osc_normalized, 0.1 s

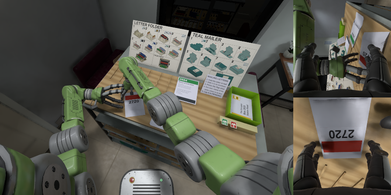R 592 90 41, 0 0 -100, -14 99 0, 126, tips 19 -74 147, 18 74 147, -18 74 146, -18 -74 146. L 500 139 150, 0 -99 -15, -2 15 -99, 126, tips 18 74 147, 18 -74 147, -18 -75 147, -18 74 147. Base. Head 0 55. Camera 107 2 711, 57 0 -82, 0 -100 0

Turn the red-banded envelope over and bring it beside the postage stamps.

[-0.001, 0.002, -0.023, 0.006, 0.001, 0.003, -1.00, 0.000, 0.000, 0.000, 0.000, 0.000, 0.000, 0.000, 0.000, 0.000, 0.000, 0.000, 0.000, 0.000, 0.000, 0.000, 0.000, 0.000, 0.000, -1.00, 0.000, 0.000, 0.000, 0.000, 0.000, 0.000, 0.000, 0.000, 0.000, 0.000, 0.000, 0.000, 0.000, 0.000, 0.000, 0.000, 0.000]
